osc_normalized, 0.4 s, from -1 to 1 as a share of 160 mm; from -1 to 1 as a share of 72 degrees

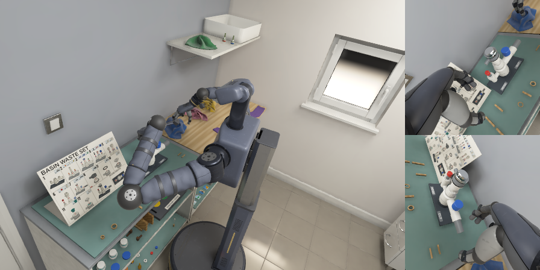R 408 -238 284, 0 0 -100, 83 56 0, 67, tips 15 6 125, 24 88 125, 6 87 126, -10 40 66, -22 39 60. L 410 139 354, 0 0 -100, -83 56 0, 54, tips 15 -12 125, 24 -81 126, 6 -81 126, -10 -40 66, -21 -39 59. Base. Camera -96 983 1131, 23 -79 -57, -92 -37 14

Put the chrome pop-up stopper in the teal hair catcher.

done
